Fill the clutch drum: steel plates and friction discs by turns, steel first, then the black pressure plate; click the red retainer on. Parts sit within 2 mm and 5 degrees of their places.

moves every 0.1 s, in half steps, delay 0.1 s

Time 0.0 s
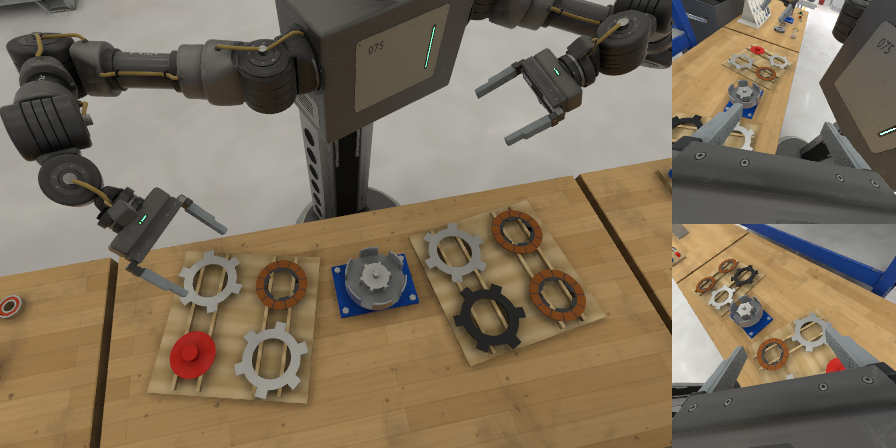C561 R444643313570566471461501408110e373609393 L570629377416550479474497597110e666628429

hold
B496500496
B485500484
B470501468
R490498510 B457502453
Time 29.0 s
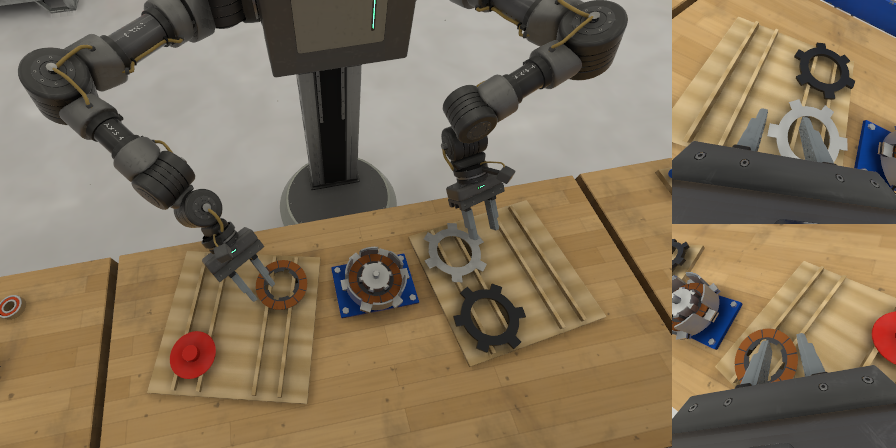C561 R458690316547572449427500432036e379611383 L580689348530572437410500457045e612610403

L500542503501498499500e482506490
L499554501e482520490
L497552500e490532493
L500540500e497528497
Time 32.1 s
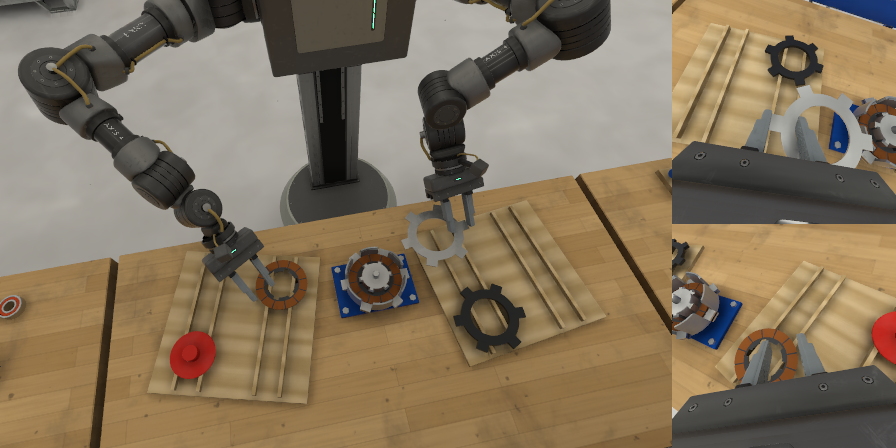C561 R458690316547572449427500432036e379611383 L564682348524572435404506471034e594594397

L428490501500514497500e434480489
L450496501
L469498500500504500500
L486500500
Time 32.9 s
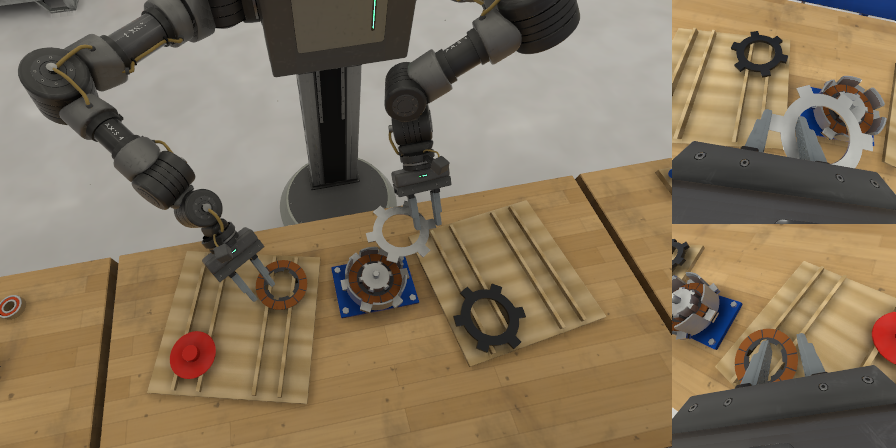C561 R458690316547572449427500432036e379611383 L547680348519572433402509481034e578589395

R500516500 L469498452
R500522500 L451500427
R499522499 L446504419
R499520501 L447510423
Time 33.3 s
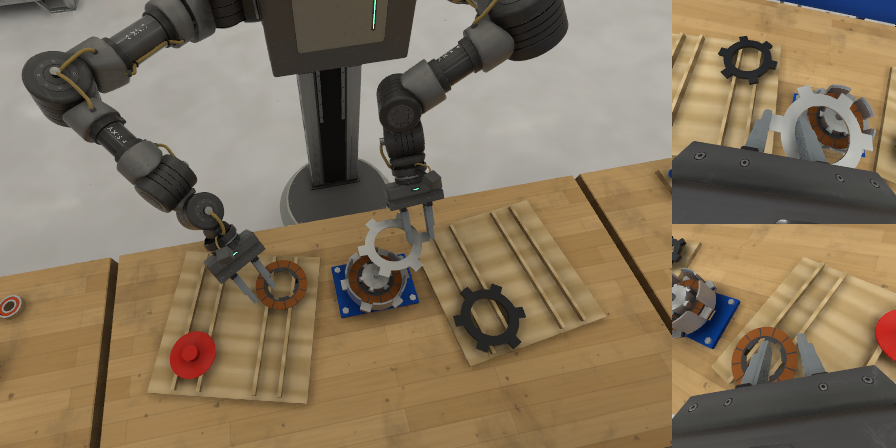C561 R458693316547572449427500432036e380613383 L541680338520572434402509481034e575591393

R500518503 L457514436
R501518501 L472520460
R501520501 L485524479
R500520500 L494528494e487518496
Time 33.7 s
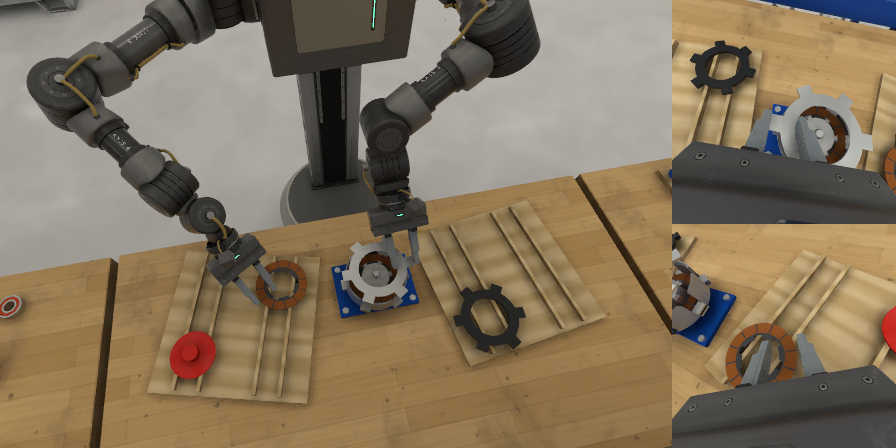C561 R458697316547572449427500432036e380615382 L533683327520572434402509481034e567597391

R500518500 L499526499
R501518501 L500520500
R500516503 L500516500
R501510501 L501512501
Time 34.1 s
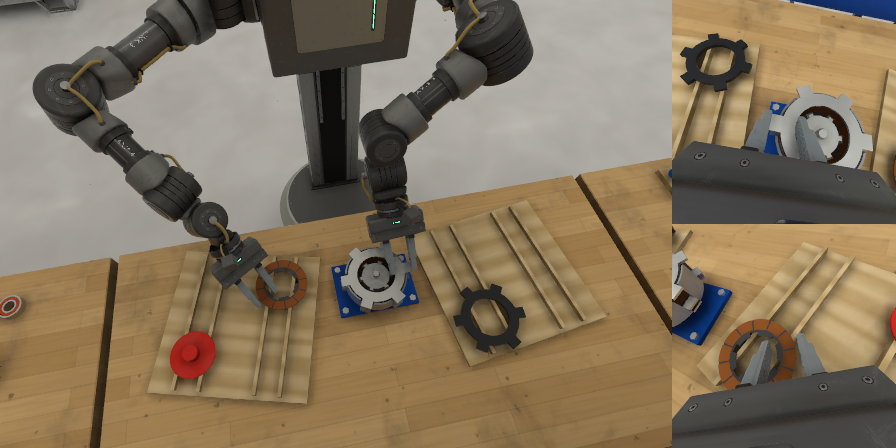C561 R458701316547572449427500432036e381618382 L532688326519572433402508481034e565601390

R500506500 L501510501
R500504500
hold
hold
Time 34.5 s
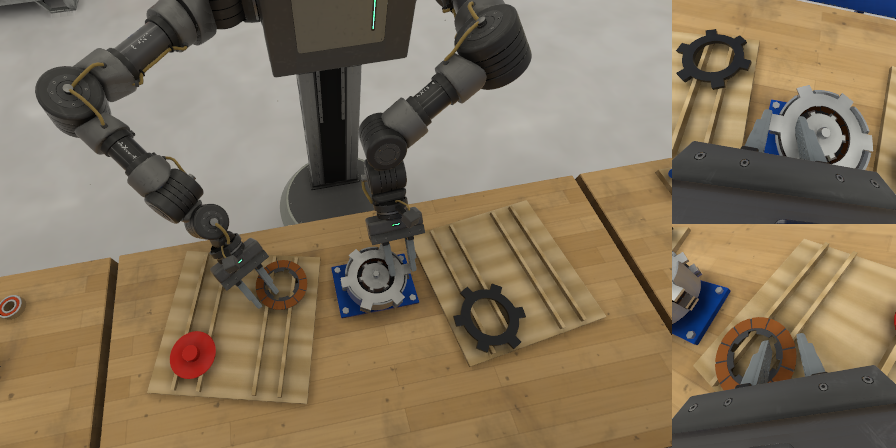C561 R458702316547572449427500432036e381619382 L533690326519572433402508481034e565602390

hold
R500500500500500500464 L500500500500500500510
L500500500500500500508
hold
hold
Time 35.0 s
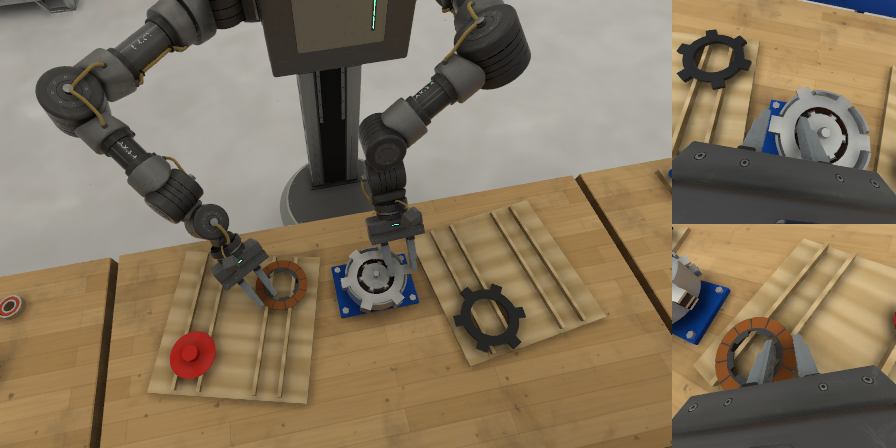C561 R458702316547572449427500432026e381619382 L533690326519572433402509481042e564602390

hold
hold
R500492500 L507490499
R501478501 L517470495
R506458503 L541458488499502501500
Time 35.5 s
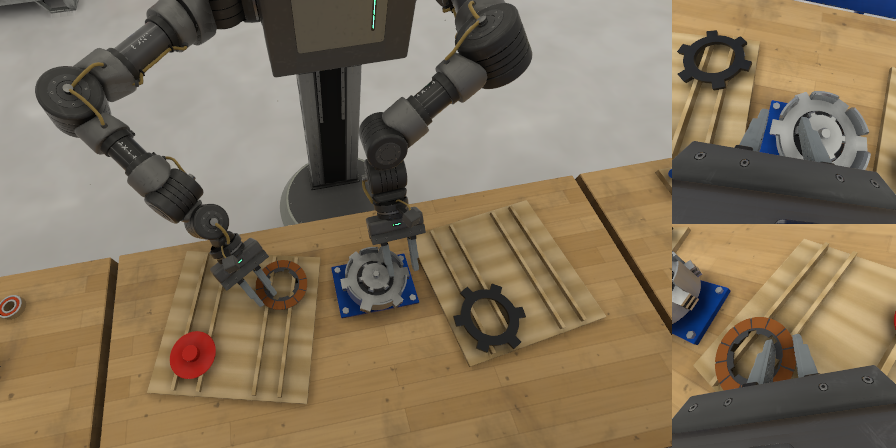C561 R458701316547572449427500432026e381619382 L533689326519572433402509481042e565602390

R515442507499502501500 L570456477497504503500
R525436512496502504500e507460496 L595468469497504503503
R537440512494502506500e518454490 L605482464496504504500
R542448515496502504500e524460488 L607496463496504504500e602510521
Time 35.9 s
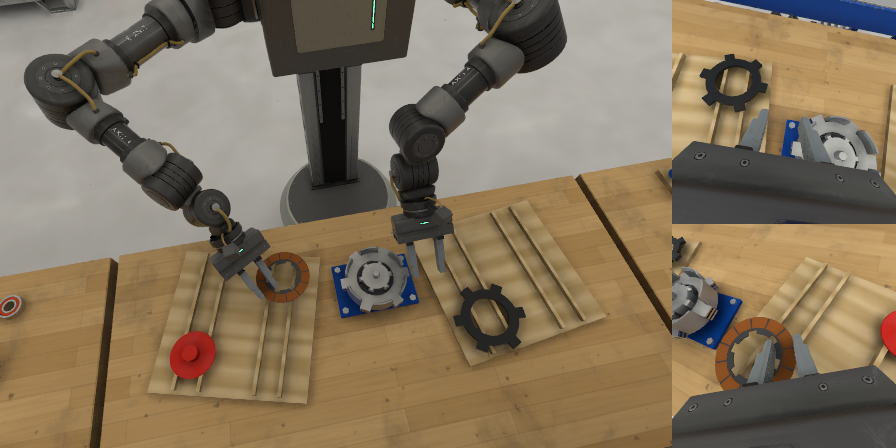C561 R461691317545572447426497433026e381613382 L547682321517571432402507483042e577596392

R548458518496502504500 L605504464494504503500e603526525
R554462520496502504500 L604508463494504503500e594526528
R558468522496502504500 L602514464496504504500e589532531
R559474523496502504500 L602518464494504506500e582540529
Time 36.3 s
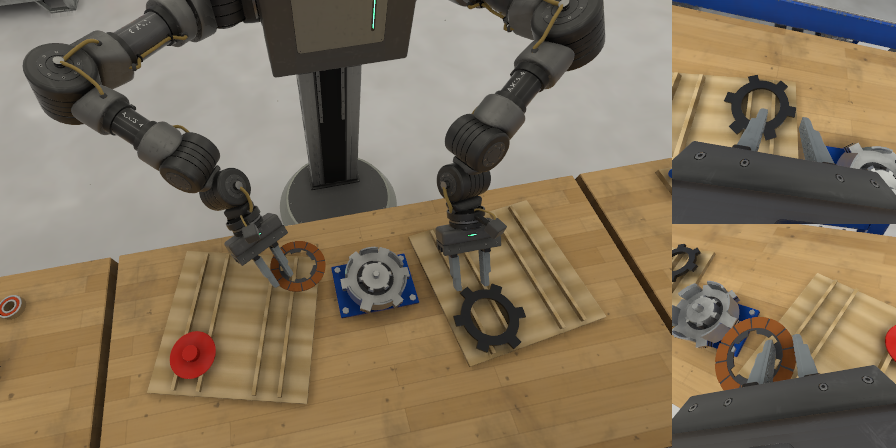C561 R471683320542572445425493434026e387606379 L567683314514569429401504485045e596600397

R562482523497502506500 L604522466494504506500e575542531
R558488522497502506500 L594524470496504504500e556536526
R549492519496502504500 L578522474497504503500e546540525
R535496516 L555518479e532542516
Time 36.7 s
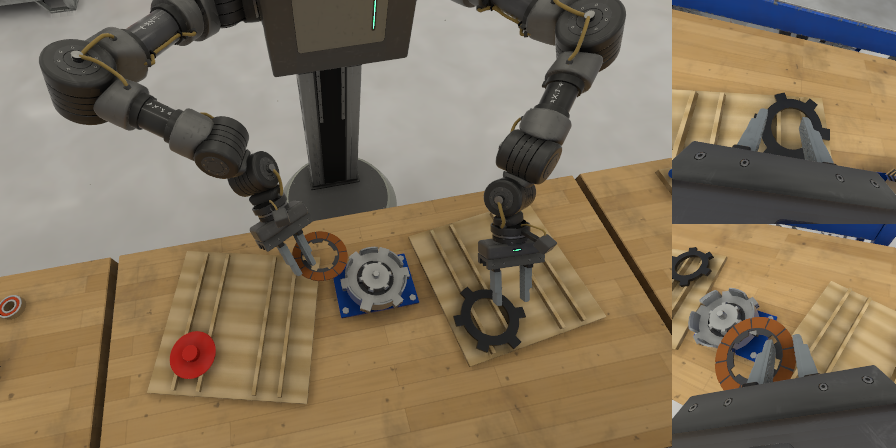C561 R483679325539572442425488435026e398602374 L587687307509568427401501488045e610607402

R522500512 L536514488e520530512
R511500506 L518506493497500500500e508512506
hold
hold
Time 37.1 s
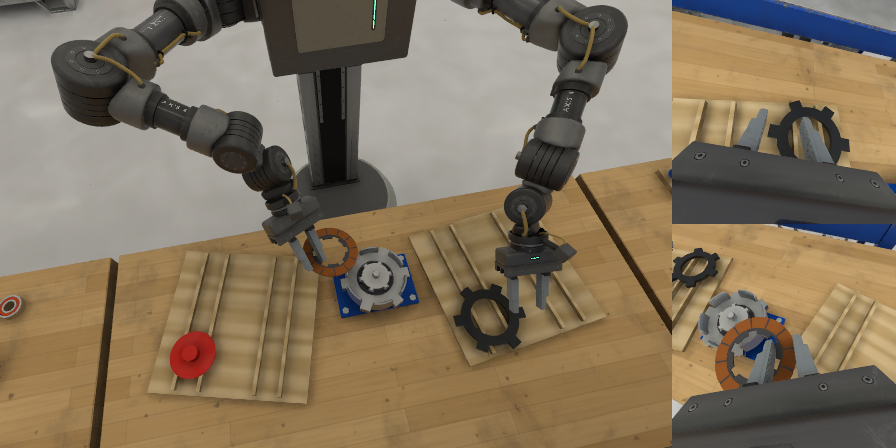C561 R487680327538571441425487436026e404600372 L594690304509567426401500488045e615613404

hold
hold
R527500490 L500516500
R554500478 L500530500
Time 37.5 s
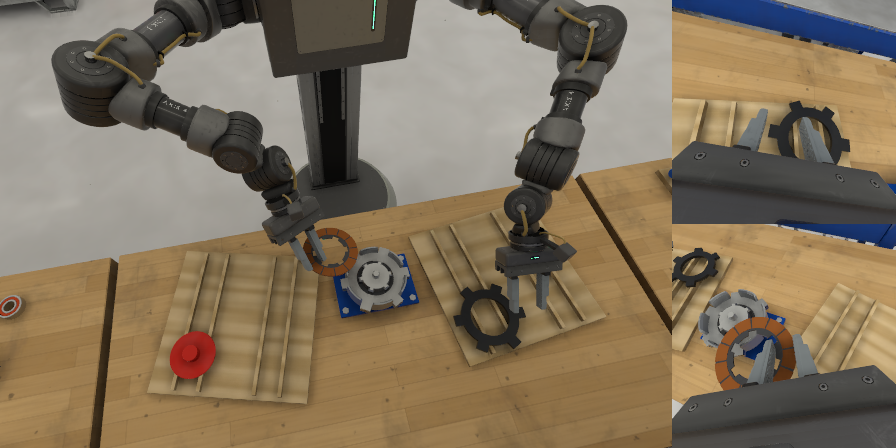C561 R487679326538571441425487436026e404601372 L594689304509567426401500488045e615613404

R582502467 L500538500
R592504463 L503536500
R588510467 L501534501
R572514474 L499530501
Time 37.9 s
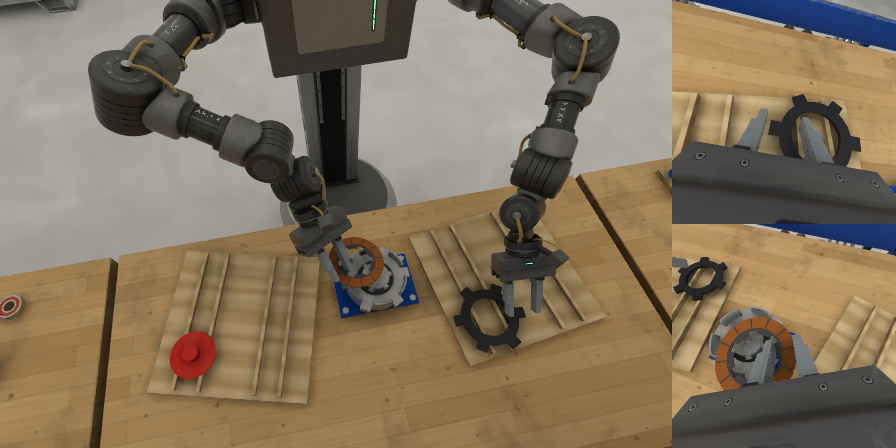C561 R503680320538572441425487435026e417602368 L594697304509567426401500488045e614617404

R548520484e555516491 L499524501
R526526492 L497518500
R510528499500500500500 L500508500
R501526501 L499502501500500500493
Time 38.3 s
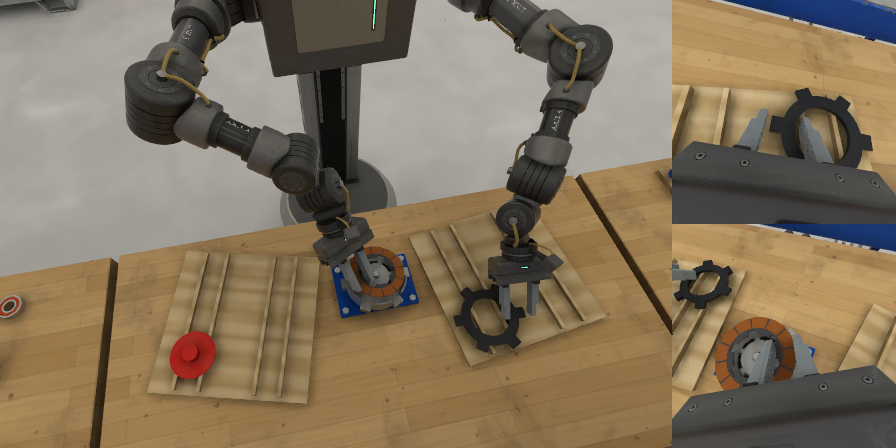C561 R512685317538571441425487435026e429605366 L594701304509567426401500488045e613621403

R500520503 L504498501
R499514501 L507498501
R499510499 L507500501
R497508497 L504502501
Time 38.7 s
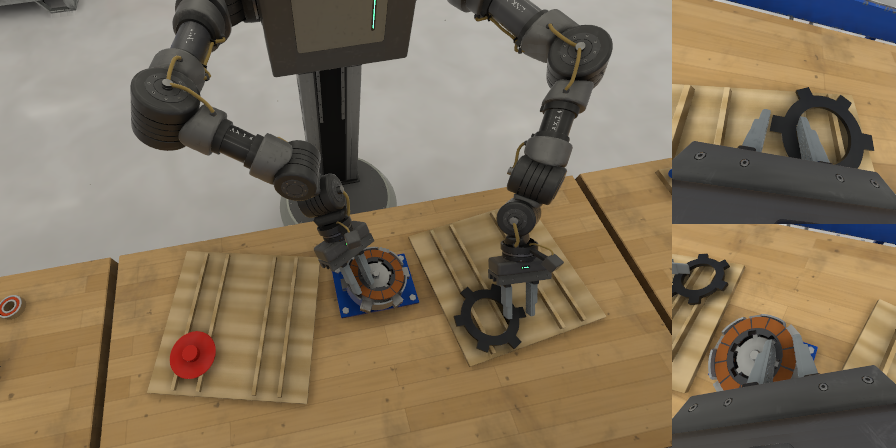C561 R512689317538572441425487436026e430609365 L594701304509567426401500488038e613621403

L501506501
R497504500
L501506501
hold
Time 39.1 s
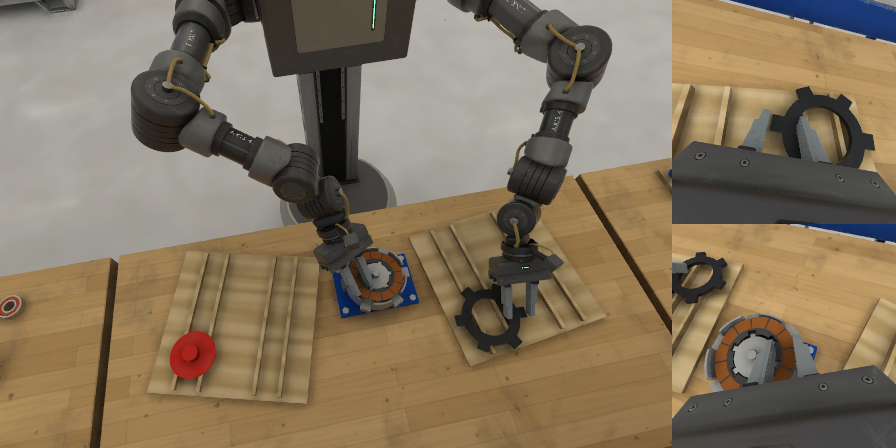C561 R511690317538572442425488435026e430610365 L594702305509567426401500488038e614621404

hold
hold
R500498500
R500498500500500500510 L501500499500500500461
R500498500500500500508
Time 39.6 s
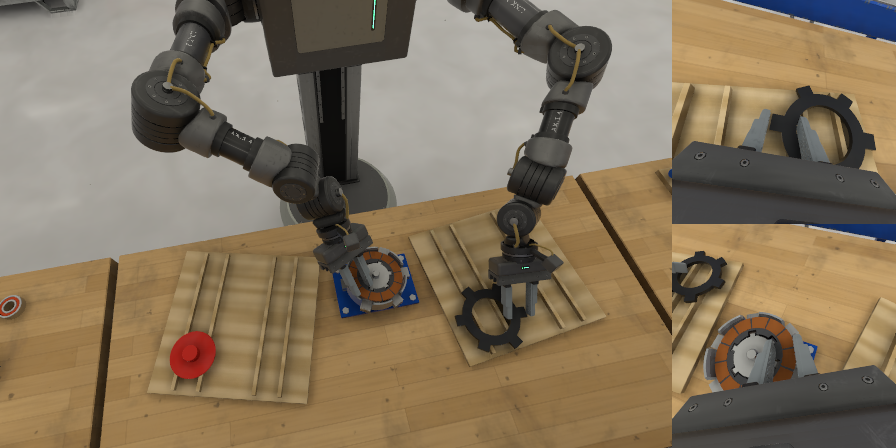C561 R511690317538572441425487435026e429610365 L594702305509567426401500488038e614622404

L500500500
hold
hold
hold
R493490499 L499492501
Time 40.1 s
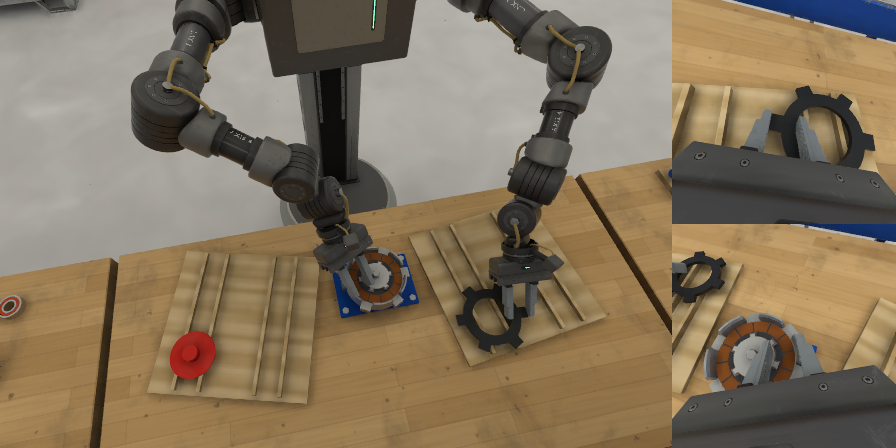C561 R511690316538572441425487435034e429610365 L595702305509567426401500488035e614622404

R479474493 L497478503
R452460482500504500500 L490458507
R421458474500508497500 L480438514
R399464468501512496514e418476516 L469434525500498500500
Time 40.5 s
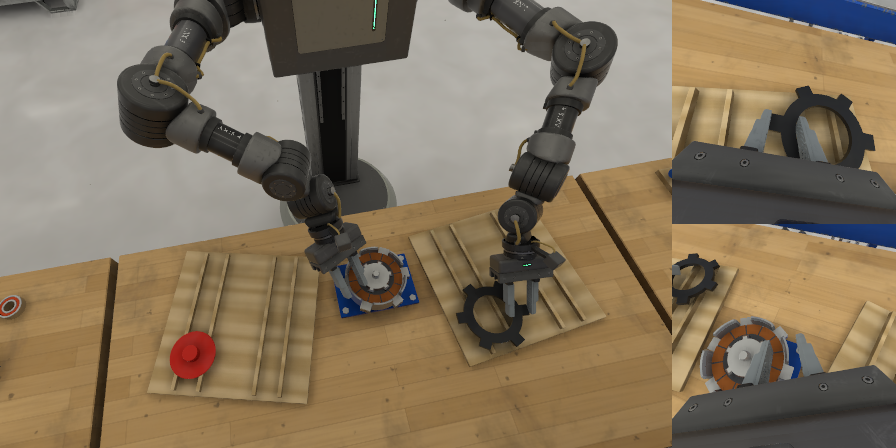C561 R505685314537572441424487437034e425607366 L594698305509567426401501488035e614619404

R387476465501516496500e413484520 L460440533
R387486462500516494500e418494522 L453452538500498500500
R387496462500516494500e419504523 L454462539500496500500
R386498460500516494500 L451466542
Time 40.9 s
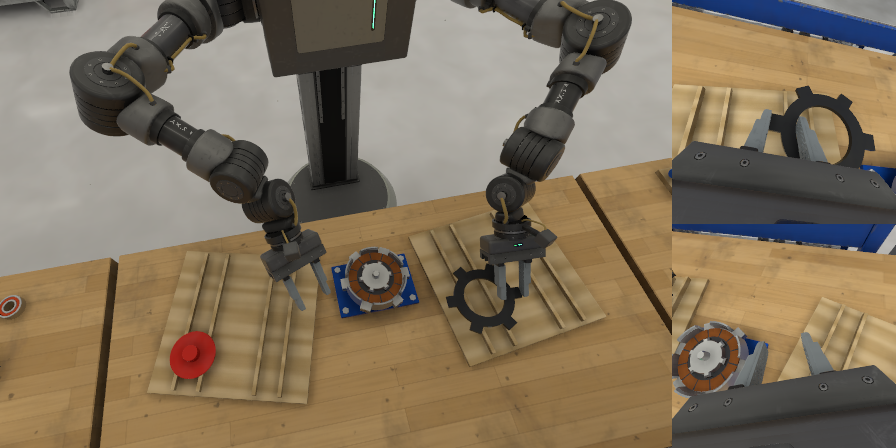C561 R484681307534571438417491445048e409604370 L586688312511567427401502487035e616611405

R386500460500516494500 L446468545500498500500
R384506462500516494500 L444474546499498499500e482478490
R386508460500518494500 L443478545e476478487
R387510462500518494500 L444484546500496500500e469478485
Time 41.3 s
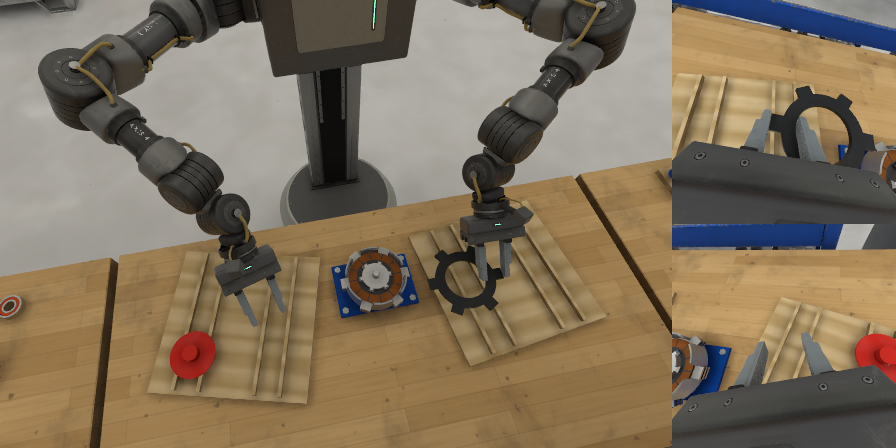C561 R461681299529570435411494454048e394606375 L576682320513567427401503485035e613606404

R390512462500516494500 L444486546
R389514463500516494500 L444490546500496500500
R387516462499516496500e463516522 L443490547
R396518465499514496500e470518518 L446494545
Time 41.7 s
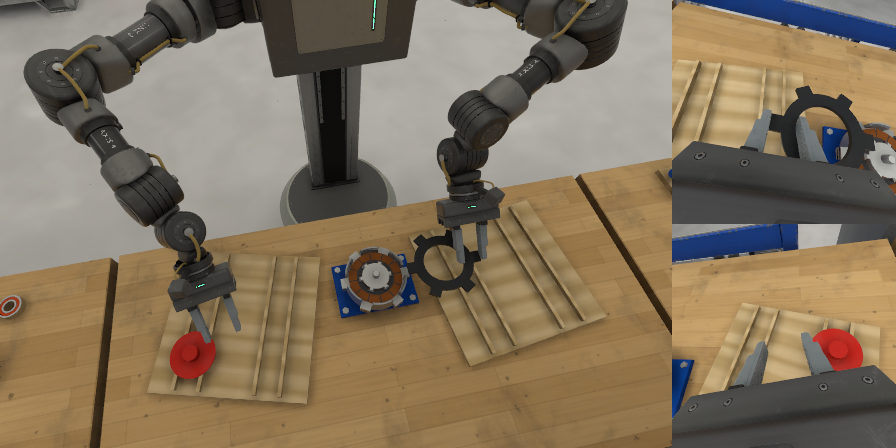C561 R439684291524569432407498464048e384610380 L566680329515567427401504483035e607602401

R414518472499512496500e480516511 L456496538500498500500
R438516479499508496500 L469500528
R461508485499504499500 L479498518
R476504493 L489498511
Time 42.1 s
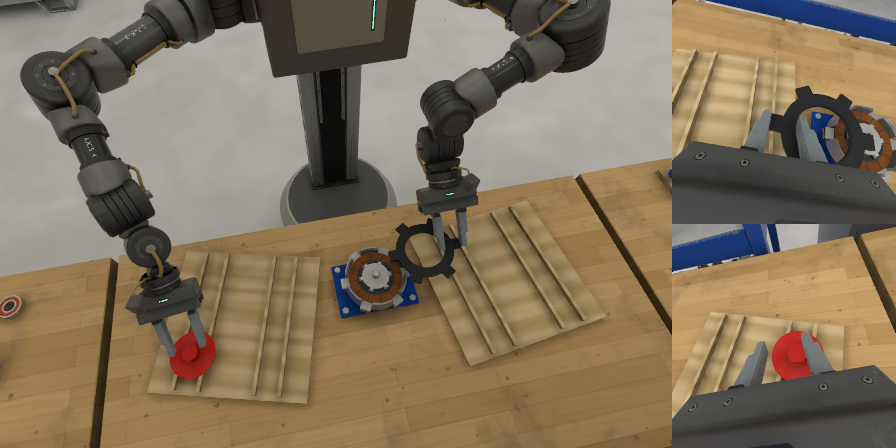C561 R423688286522568430404500471048e379613383 L558680336516567428402505482035e599601397

hold
R499500501
hold
L499498501497500503500
hold
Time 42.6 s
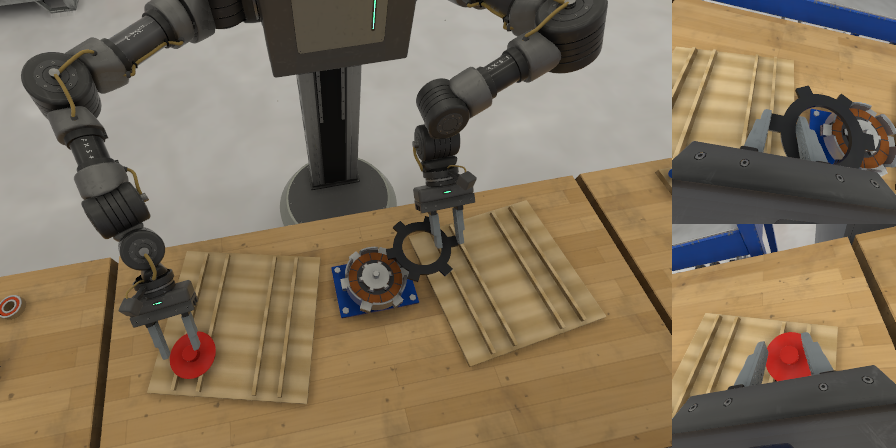C561 R422688285521568430404500471048e379614384 L557680337516567428402505482035e597600397

hold
hold
hold
R501498501
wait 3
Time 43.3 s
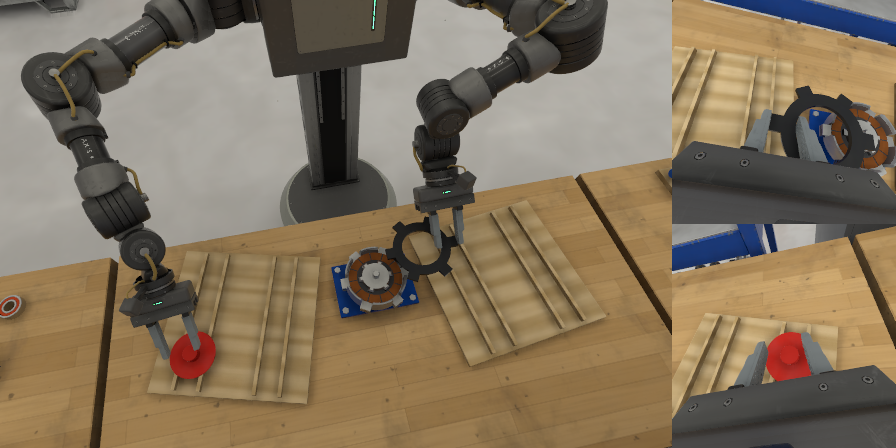C561 R422688285521568430404500471048e379614384 L557680337516567427402504482035e597601397

R500506503 L473496490
R499514501 L445498478
R499522501 L417500466
R496522499 L409502461
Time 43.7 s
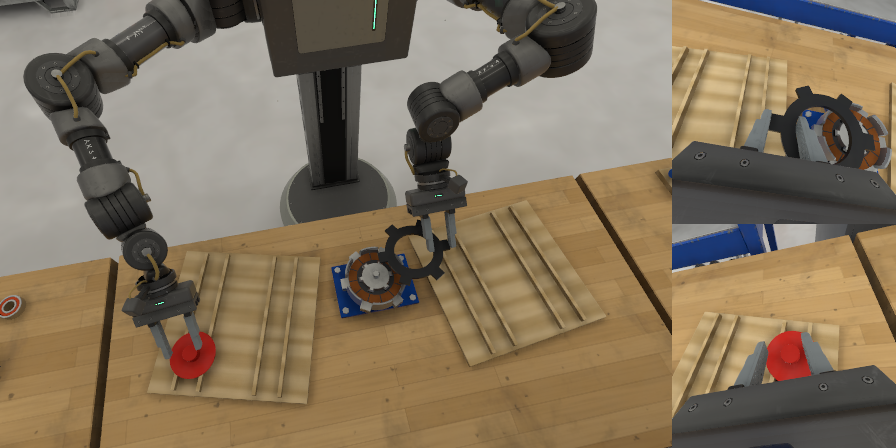C561 R422690285521568429404500471048e379614384 L551680334516567427402504482035e592601395

R497522500 L411506464500498503500e410514476
R501518501 L428512472e421514482
R503518503 L455518482499500501500
R501518501 L477524491
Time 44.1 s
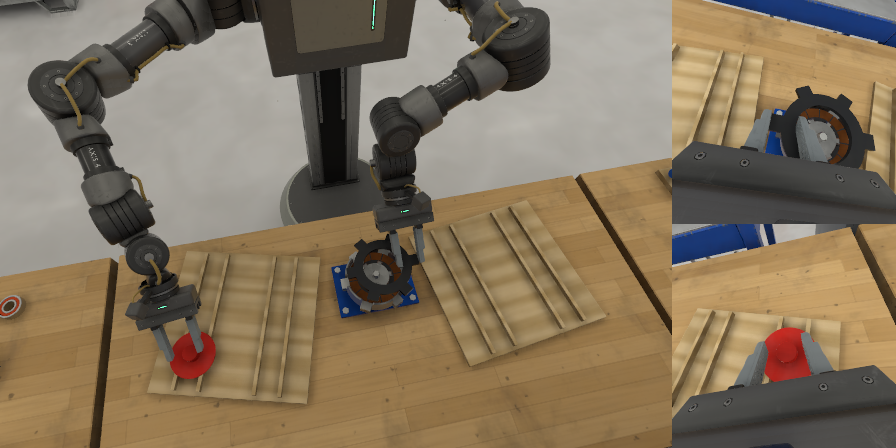C561 R421694285521568430404500471048e379617383 L534682327517567428402504481035e575604391

R501520501 L492526497
R501518501 L497524500
R499518501 L499520501
R499516501 L500516503
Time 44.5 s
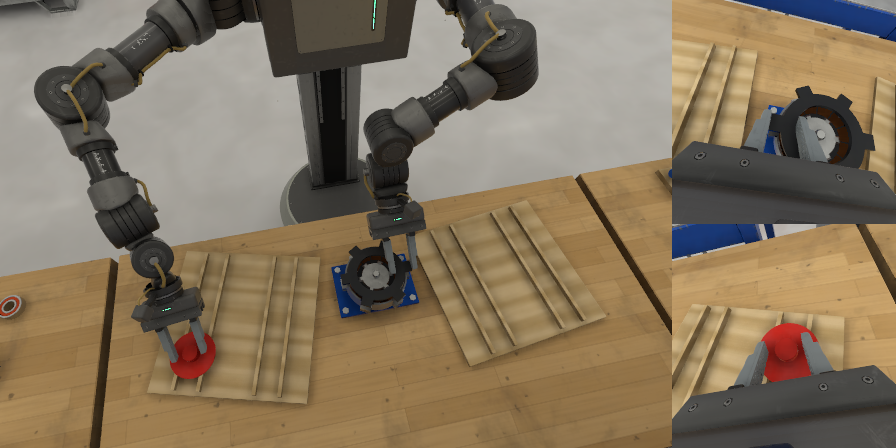C561 R422698285521568430404500471048e380619382 L533688326517567427402505481035e572608390

R501510501 L500510503
R501506501 L501506501
hold
hold
